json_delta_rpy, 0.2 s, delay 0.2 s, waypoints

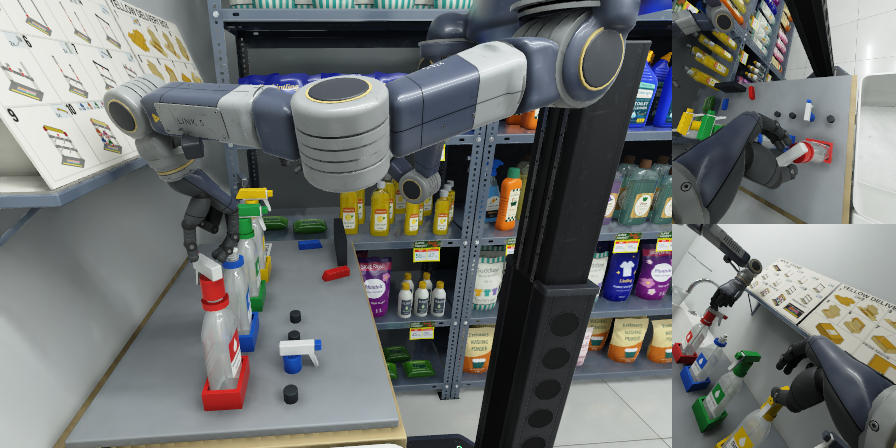R 454 -315 356, 48 42 -77, 58 50 64, 27, tips 15 26 125, 24 67 126, 7 68 125, -10 40 66, -21 39 59. L 566 135 309, 20 19 -96, 71 65 28, 28, tips 15 -24 125, 24 -68 126, 7 -66 125, -10 -41 57, -22 -42 52. Base. Camera 383 679 563, -5 -93 -36, -100 5 -1

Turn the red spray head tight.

{"right": {"position": {"x": 0.0, "y": 0.5, "z": 0.0}, "rotation": {"roll": -0.3, "pitch": 0.3, "yaw": 0.0}, "grip": 0.27, "thumb": {"thumb_x": 0.0, "thumb_y": -0.7, "thumb_z": 0.0}, "middle": {"middle_x": 0.0, "middle_y": 0.1, "middle_z": 0.0}, "ring": {"ring_x": -0.1, "ring_y": 0.0, "ring_z": 0.0}, "little": {"little_x": 0.1, "little_y": 0.8, "little_z": -0.5}}, "left": {"position": {"x": -0.2, "y": -0.1, "z": 10.7}, "rotation": {"roll": 0.3, "pitch": 0.0, "yaw": 37.6}, "grip": 0.39, "thumb": {"thumb_x": 0.0, "thumb_y": 3.6, "thumb_z": -0.5}, "index": {"index_x": -1.0, "index_y": -5.5, "index_z": -1.0}, "middle": {"middle_x": 0.0, "middle_y": -6.1, "middle_z": 0.0}, "ring": {"ring_x": 0.1, "ring_y": 1.1, "ring_z": 5.0}, "little": {"little_x": 1.4, "little_y": 3.1, "little_z": 6.0}}, "base": {"forward": -0.2, "left": 0.0, "turn_left": -0.1}}
